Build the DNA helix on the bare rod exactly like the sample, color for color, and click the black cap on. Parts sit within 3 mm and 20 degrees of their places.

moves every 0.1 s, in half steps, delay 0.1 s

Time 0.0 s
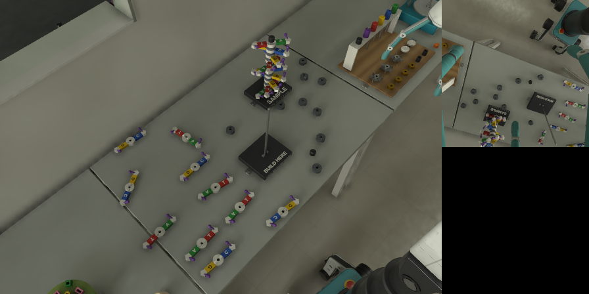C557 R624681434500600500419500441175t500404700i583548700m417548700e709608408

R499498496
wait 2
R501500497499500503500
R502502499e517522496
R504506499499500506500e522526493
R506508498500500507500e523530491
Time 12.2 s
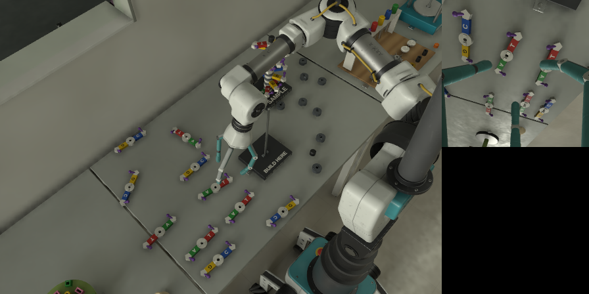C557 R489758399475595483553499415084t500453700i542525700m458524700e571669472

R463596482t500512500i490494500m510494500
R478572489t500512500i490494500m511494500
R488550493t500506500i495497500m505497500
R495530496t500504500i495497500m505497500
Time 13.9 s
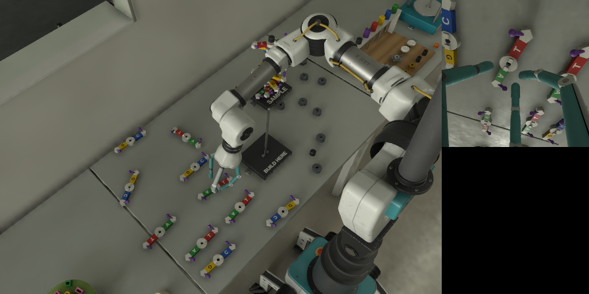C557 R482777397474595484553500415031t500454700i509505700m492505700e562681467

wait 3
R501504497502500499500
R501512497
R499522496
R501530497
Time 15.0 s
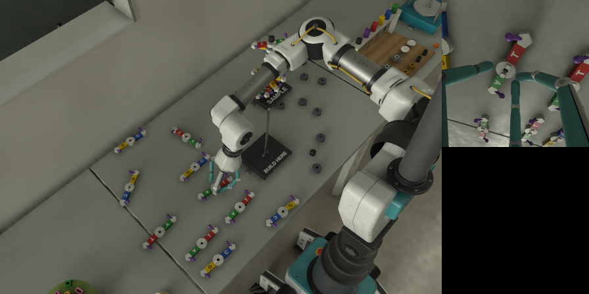C557 R482783397475596484553500415028t500454700i506504700m494504700e560684466

R499510498
R501504497
hold
hold
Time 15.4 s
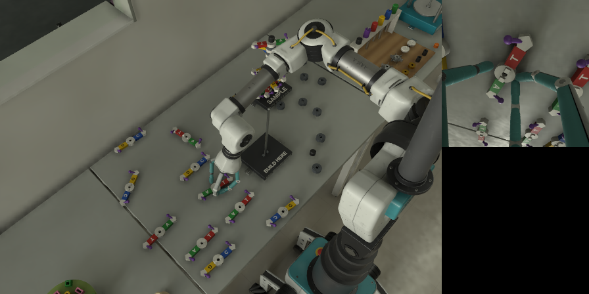C557 R482785397475595484553500415028t500454700i506504700m494504700e560685466

Rt500511500
hold
hold
Rt500505499
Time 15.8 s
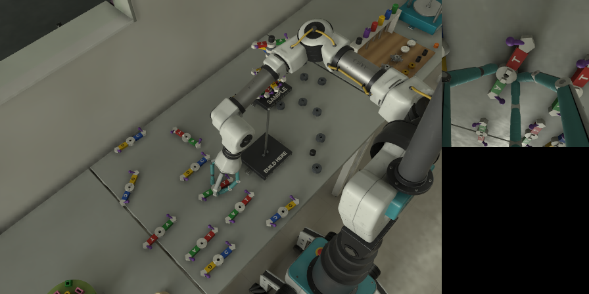C557 R482785397475595484553500415023t500462700i506504700m494504700e560685466

Rt500507498i499497499m502498499
Rt500509498i499496499m502497499
Rt500509498i499494498m503495498
Rt500510499i498493498m503494498
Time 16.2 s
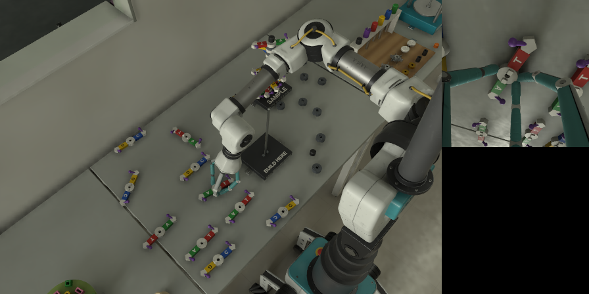C557 R482785397475595484553500415022t500464699i506505700m494505700e560685466

Ri497491498m504493498
hold
hold
R502478499
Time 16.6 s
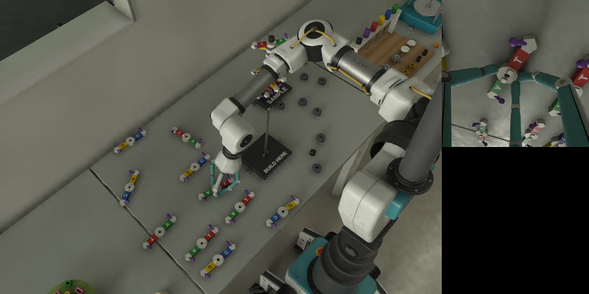C557 R482785397475595484553500415021t500464700i506504700m494504700e560685466

R504454499
R510418500
R518390502e527436515
R532368505e540422519
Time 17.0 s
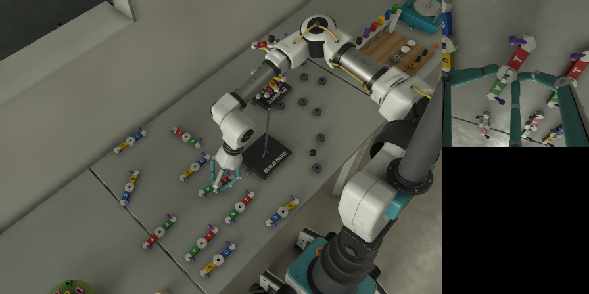C557 R483777397475595484553500415021t500464700i506504700m495504700e561682467

R546354503e551416521
R562352501e562418523
R571352497e568420521
R583358497e576426523
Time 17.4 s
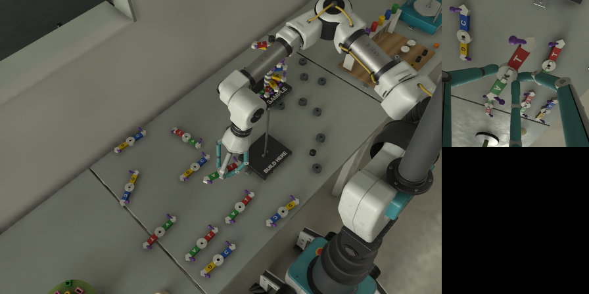C557 R490755398474595484553500415021t500464700i506504700m495504700e569669470

R588362498e584430520
R592364507500494500500e594442520
R591370523501486497500e605456525
R586376548499478498500e622474530
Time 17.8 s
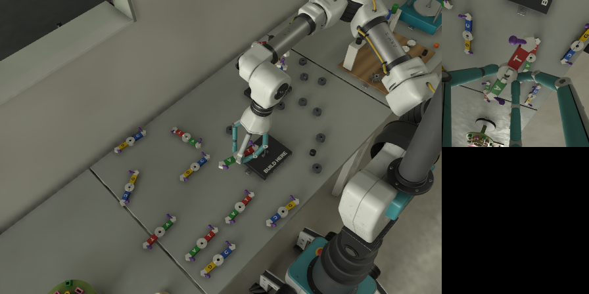C557 R504733399474595484554501416021t500464700i506504700m495504700e582656474

R582384570499474498500e627492529
R579402587500472500500
R573420596500474500500
R563448588502478499500
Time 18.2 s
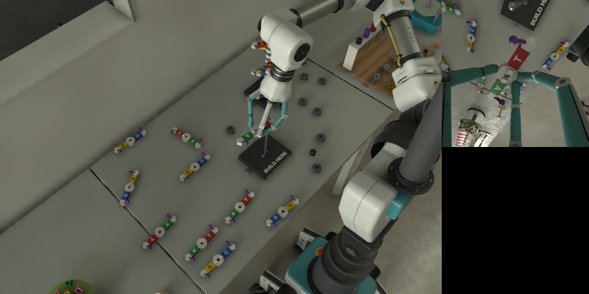C557 R518715410477595480565500424021t500464700i506504700m495504700e601653478

R554470575501482497500
R541490552501488497500
R529500536
R519504521500496500500
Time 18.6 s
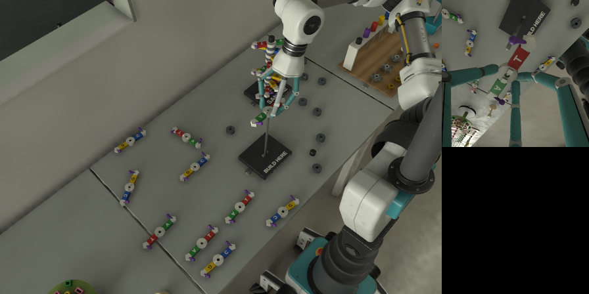C557 R527710422479595478572500431021t500464700i506504700m495504700e616657481

R512504511
R507502503
hold
R501498497502500499500
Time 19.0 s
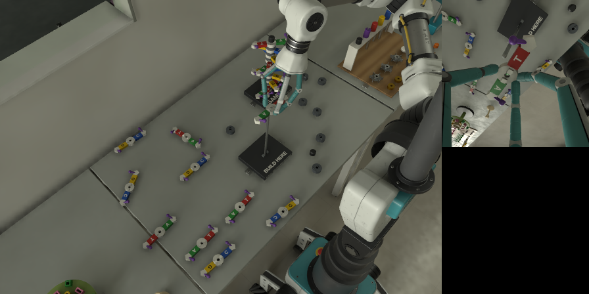C557 R529711424479595478573500432021t500464700i506504700m495504700e620659481

R501498497
hold
hold
R495498506502500496500
R491500516503502493500
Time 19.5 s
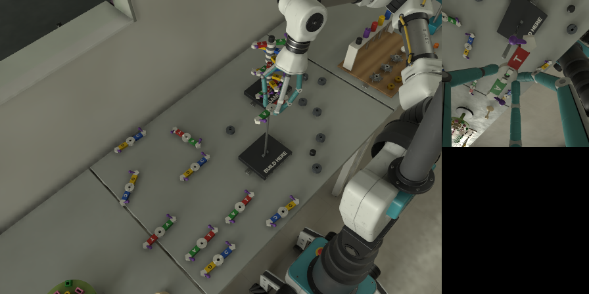C557 R529711424480596478573500432021t500464700i506504700m495504700e619659481

R489502522503502491500
R489506522502502489500
R491506516
R496508508
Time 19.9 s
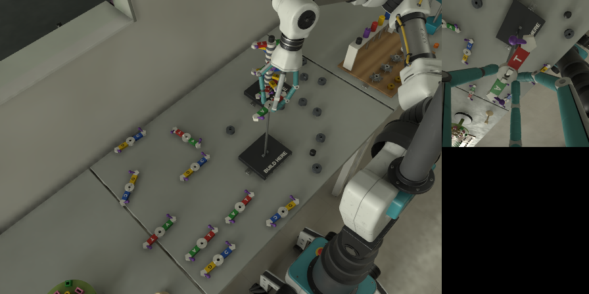C557 R527712428485597479572497431021t500464700i506504700m495504700e617659481

R498512501
R499514498502500499500
R501516497
R501518497
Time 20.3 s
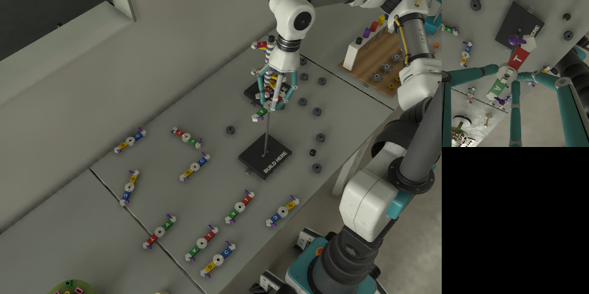C557 R527714429486597480572496431021t500464700i506504700m495504700e616660481

R501526497
R501536497e513516505
R501552497498500501500e516522506
R502568499496500505500
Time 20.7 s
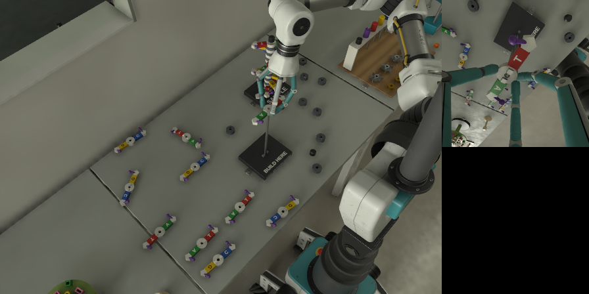C557 R527719429486597480572496431021t500464700i506504700m495504700e616661482

R502590499495500506500
R503608501493500507500
R502624499
R502634499
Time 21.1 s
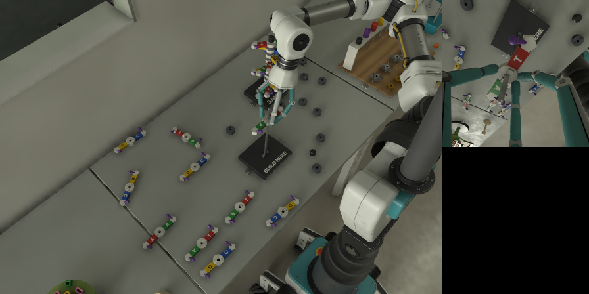C557 R527734429483596477572496431021t500464700i506504700m495504700e619668483

R501638497e510564508
R501640497e503558505
R501634497e499556503
R501624497e499550503
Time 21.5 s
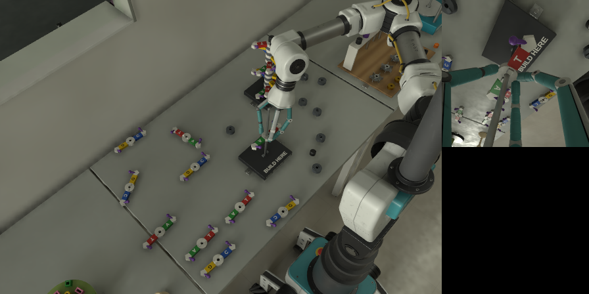C557 R527756430483595476572496431021t500464700i506504700m495504700e620678484

R501608497
R501592497
R501570497
R501552497
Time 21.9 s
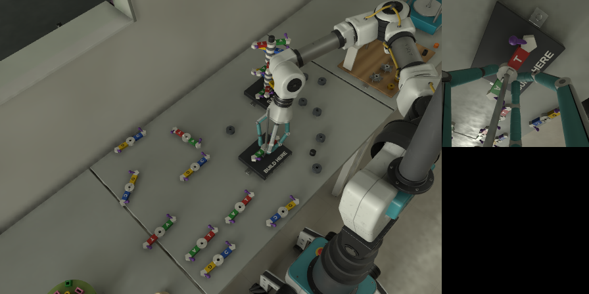C557 R527774430483595476572496431021t500464700i506504700m495504700e618686484

R501534497
R501522497
R501512497
hold
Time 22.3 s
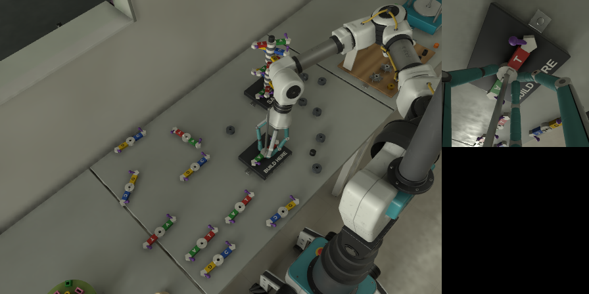C557 R527780429483595476572496431021t500464700i506504700m495504700e617689484

hold
hold
Rt500486500i499499499m500499499
Rt500482500i498498499
Rt500481500
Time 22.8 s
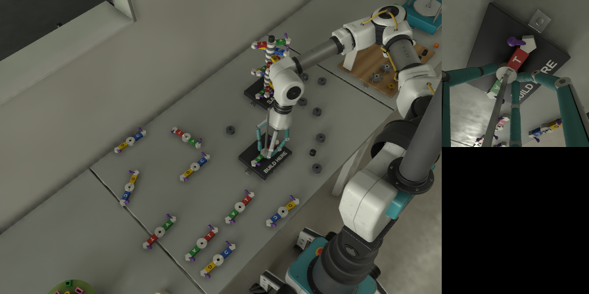C557 R527780429483596476572496431026t500456700i506504699m494503700e617690484

Rt500495500i498498499
Rt500506500i498497499m502498499
Rt500516499
hold
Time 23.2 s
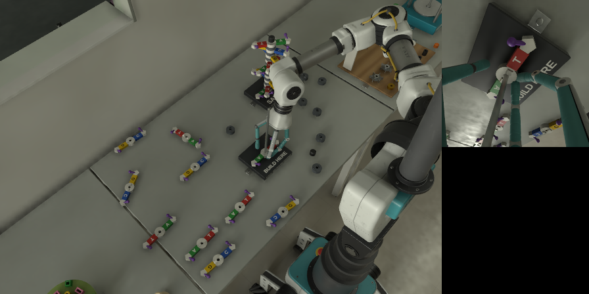C557 R527780429482595476572496431030t500450700i506504699m494504699e617690484

Rt500501500i500499500m501499500
Rm502499501
hold
Ri499497500m503498499
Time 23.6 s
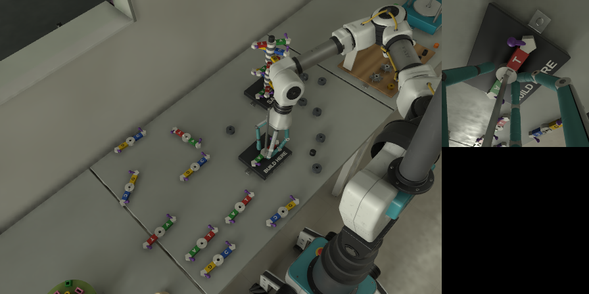C557 R527780429482595476572496431027t500455699i506504700m494504701e617690484

Rm503497498
Ri498496500m503497497
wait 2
R502496496
R507492493
R509480496
R514462503500496500500i500501499m499501501
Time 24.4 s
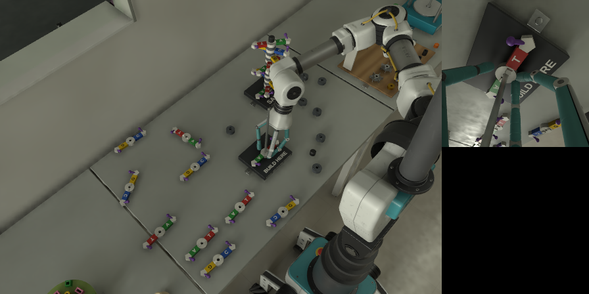C557 R528780429483596476572496431025t500455699i506502700m495503699e618690484

R526440516500482500500t500499500i500503499
R538422527501464502500i500502499
R554418536499446503500t500499500
R563422535499434503500t500499500
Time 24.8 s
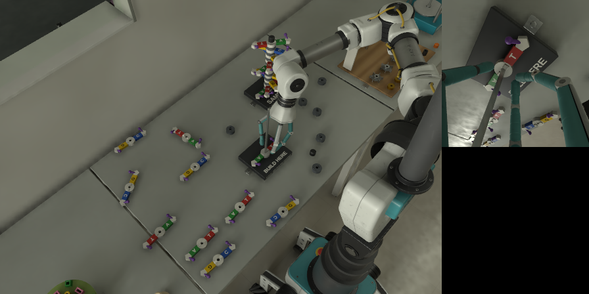C557 R531772431484596475577496437027t500454699i506503699m494503699e623687484

R567434534498428501500e556480493
R568448531498426501500e546482493
R566460530498426501500
R567468527498426501500
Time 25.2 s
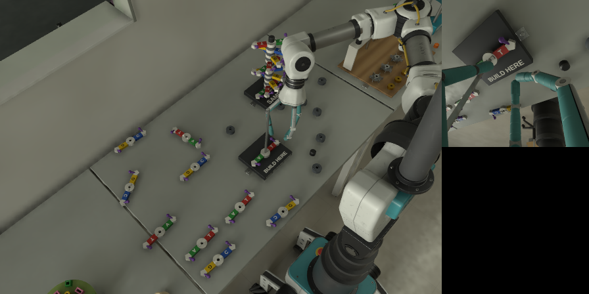C557 R542761437493595470595497469028t500454699i506503699m494503700e632683483

R566474525499424503500
R564482526499424503500
R563490525498424501500
R561498526500426500500
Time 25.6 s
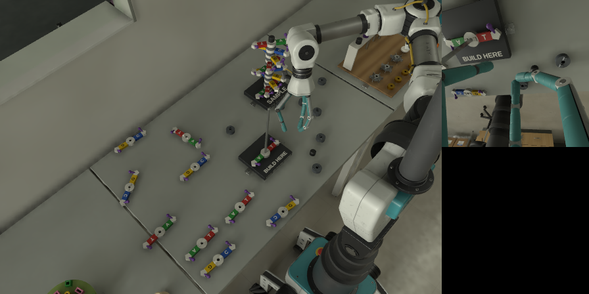C557 R554757442504595469599499510028t500454699i506503699m494503700e637682482

R561506526500426500500e518498495
R562514527500426500500
R562524527500424500500
R560536527501426502500
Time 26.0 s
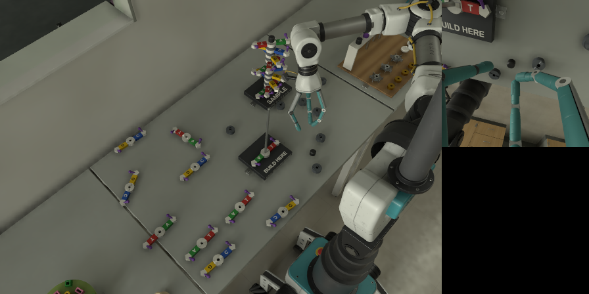C557 R565758447516595473587500550028t500454699i506503699m494503700e640682481

R556548525501428502500
R552558523501432502500
R541562518500440500500
R528562512502450499500
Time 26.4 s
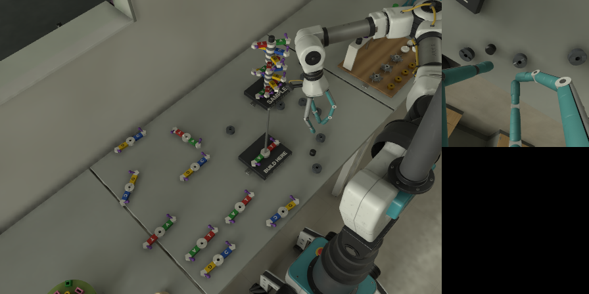C557 R574765452524595481560500580028t500454699i506503699m494503700e643684481

R516552506502464499500
R507540503501476502500e493506500
R503528501501486502500
R502518499501490502500
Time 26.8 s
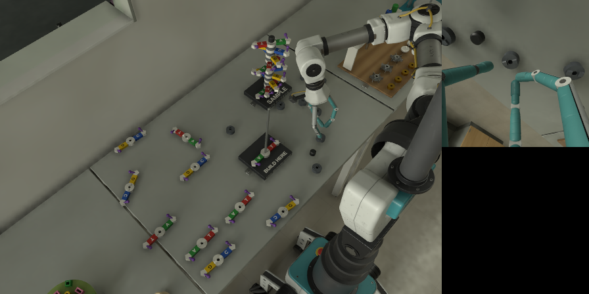C557 R578774454528595488540500591028t500454699i506503699m494503700e643687481

hold
hold
hold
hold
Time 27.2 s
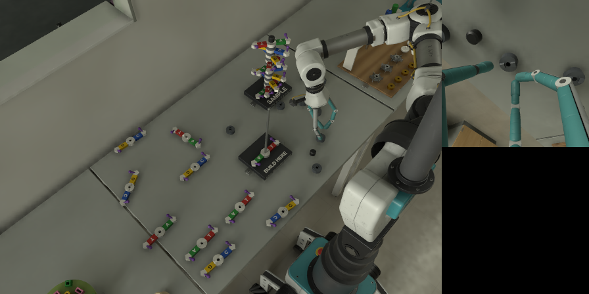C557 R579777455528595489536500593028t500454699i506503699m494503700e642687481

R499504496
R499512496
R499522496
R499528498500502500500
R499530498
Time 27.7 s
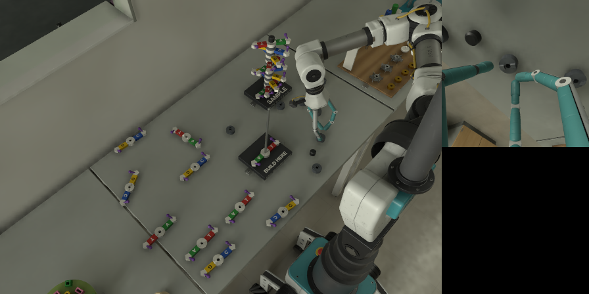C557 R579779454528595489536500593028t500454699i506503699m494503700e642687481

R499530498
R501524497
R501518497500500500500
hold
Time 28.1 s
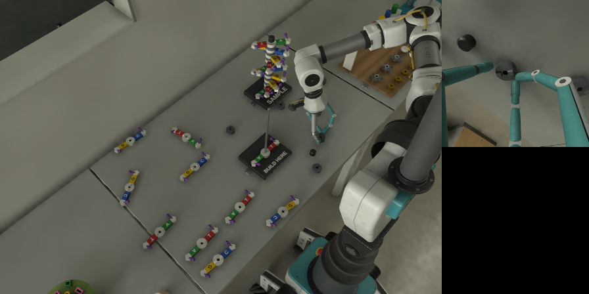C557 R578784454528595489537500593028t500454699i506503699m494503700e641689481

hold
hold
hold
Rt500511500
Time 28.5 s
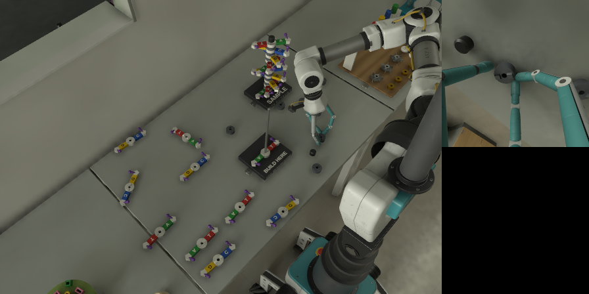C557 R578785454528595489537500593028t500454699i506503699m494503700e641690481

hold
hold
Rt500505500i499499500m501499500
Rt500506500m501498500
Rt500507499i498497500m501496499
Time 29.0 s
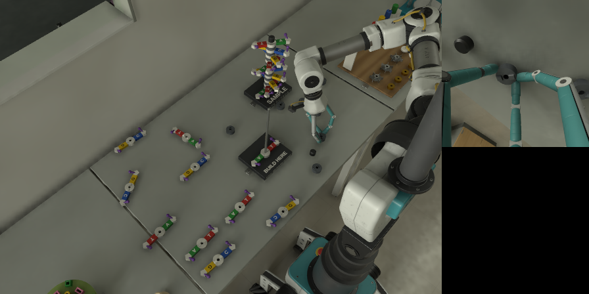C557 R578785454528595489537500593022t500463700i506504700m494505700e641690481

Rt500508499i497495500m502495499
Ri497494500m502494498
Ri497493498m503493497
hold
hold
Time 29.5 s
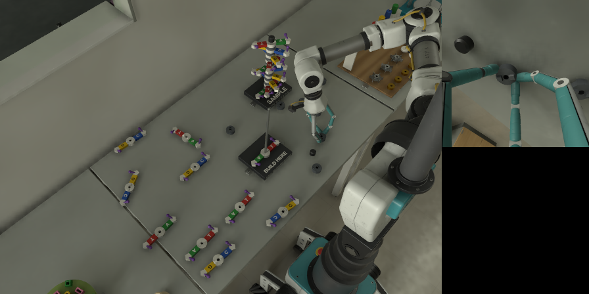C557 R578785454528595489537500593021t500464700i505504701m493504700e641690481

hold
R498478497500502500500
R494452495500504500500
R480416489500510500500
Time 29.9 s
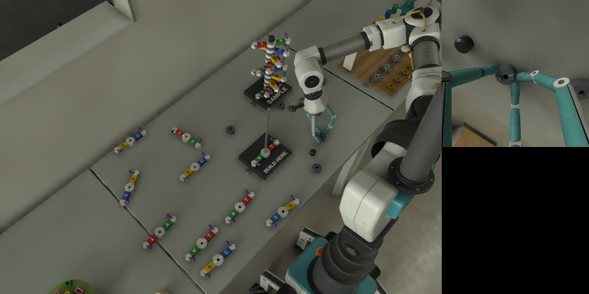C557 R578785454528595489537500593021t500463700i505503700m494503699e641690481

R465386480500518500500
R446368471500526500500e471458508
R432358464500532500500e454452510
R426356459502538499500e449448511
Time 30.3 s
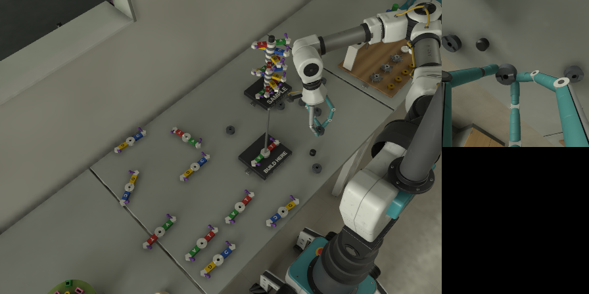C557 R574769452526596486545500589021t500463700i505503700m494503699e639685482

R423354456500542500500e444446507
R423354456499544498500
R426352456499544498500
R423354458499540498500
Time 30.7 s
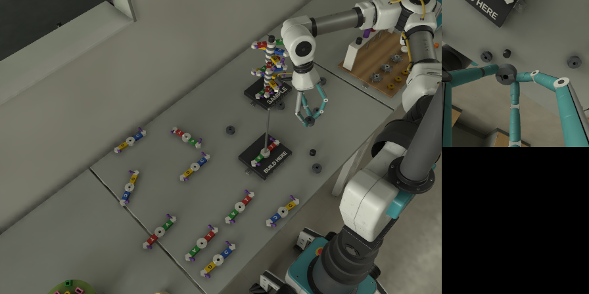C557 R561746446523596481563500577021t500463700i505503700m494503699e630676483

R418356459500534500500
R413364458500522500500e418436493
R408376459500514500500e408434486
R410404460
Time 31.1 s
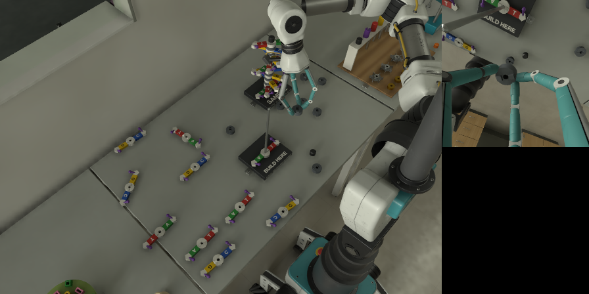C557 R548724439519595477577500563021t500463700i505503700m494503699e617667483

R419432463
R435464469
R452484480
R468496485
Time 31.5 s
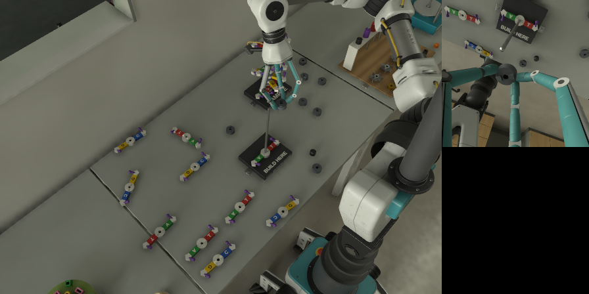C557 R535711434519595476579500561021t500463700i505503700m494503699e603659480

R482500491
R490500492
hold
hold
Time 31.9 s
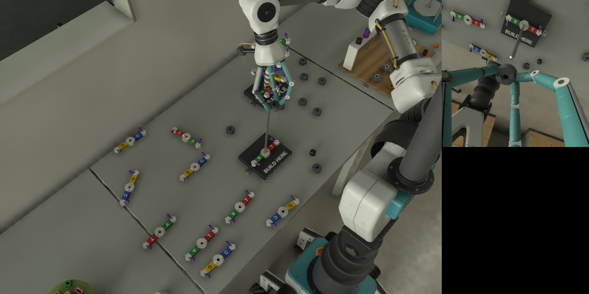C557 R530711432519595476579500561021t500463700i505503700m494503699e599659479

hold
R495500503502500503500
R490502510506500505500
R486504512507500507500
R485506510507500507500
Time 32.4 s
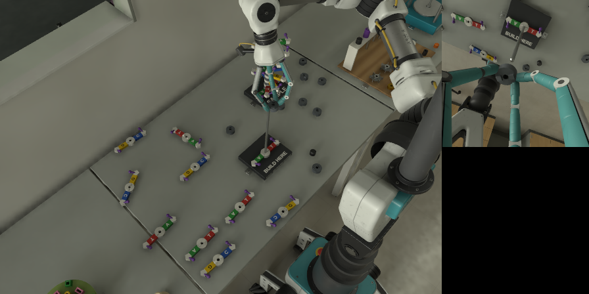C557 R529711433517596477579500561021t500463700i505503700m494503699e599659479

R489508505505500507500
R492510503
R497512499
R499514498
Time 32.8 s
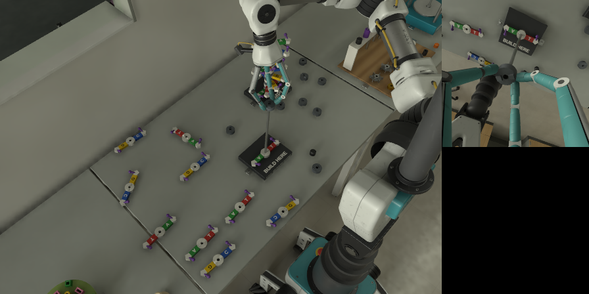C557 R527713435514597480579501561021t500463700i505503700m494503699e599659480

R501516497
R501518497
R501524497
R501532497
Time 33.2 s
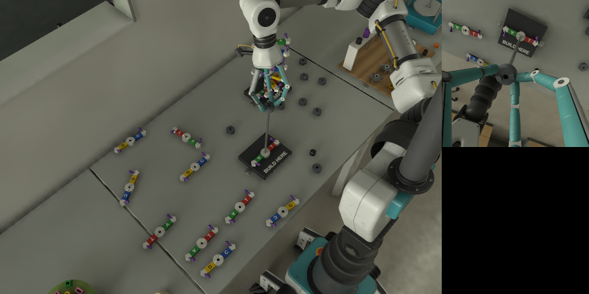C557 R527715435513597480579502561021t500463700i505503700m494503699e599660480

R499548498499500498500e502520506
R499564498498500497500
R497584499495500496500
R497600499494500495500
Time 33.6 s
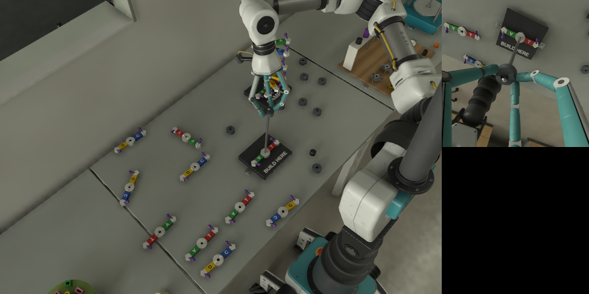C557 R527723435514597480579501561021t500463700i505503700m494503699e599663481

R499616498
R499628498496500498500e498564508
R501636497e503564508
R501638497e498564504
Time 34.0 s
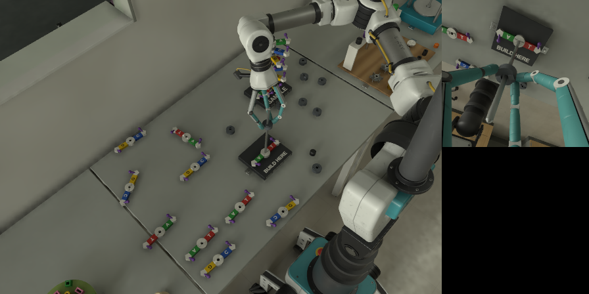C557 R527740435517596477579501561021t500463700i505503700m493503699e598672482

R501630497500502500500e497562502
R501620497e496558501
R501604497e494550499
R501588497
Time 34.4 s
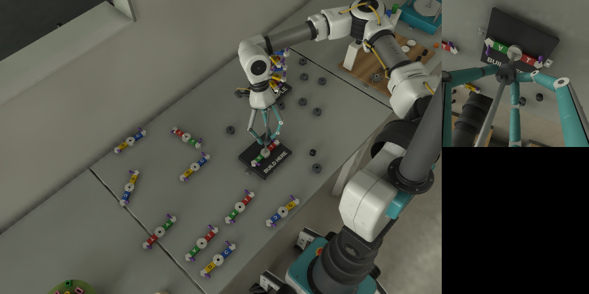C557 R527762435517595476580501561021t500463700i505503700m493503699e597682483

R501568497
R501550497
R501534497
R501522497
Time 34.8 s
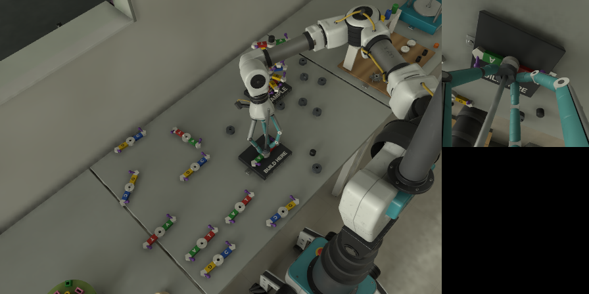C557 R527775435517596476580501560021t500463700i505503700m493503699e597688482

hold
hold
hold
Rt500490500i501500499m502500500
